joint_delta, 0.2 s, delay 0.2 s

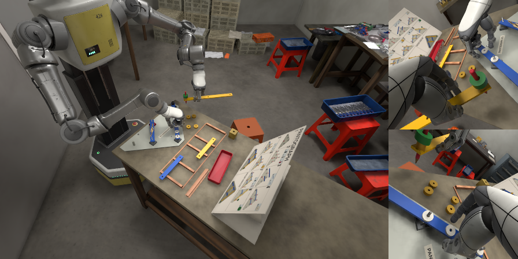R joints 35 23 -58 109 24 -71 30, 553 39 43, 0 0 -100, 71 70 0, 21, tips 14 25 134, 17 77 136, 6 47 79, -11 43 71. L joints 26 59 -41 126 52 -60 16, 549 224 108, 0 0 -100, -70 71 0, 16, tips 16 -32 134, 26 -64 135, 7 -65 135, -11 -47 61. Torso joints 723. Base. Camera 1032 -496 822, -37 55 -75, 81 58 3

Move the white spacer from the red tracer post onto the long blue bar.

R514507499515511487512500t500500500i500500500m500501500r500500500 L500501501501501500500485t495484495i498508497m500507497r500500500 B500500500
